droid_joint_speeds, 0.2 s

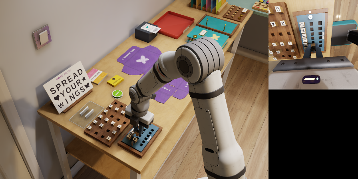R joints 23 25 122 0 32 67, 462 -169 78, 0 0 -100, -100 1 0, 15. Torso joints 478. Base. Camera 99 466 993, 38 -63 -68, -84 -54 2

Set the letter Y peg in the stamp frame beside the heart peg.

[0.00, 0.12, 0.01, 0.00, -0.13, 0.00, 1.00, 0.000, 0.000, 0.000, 0.00]
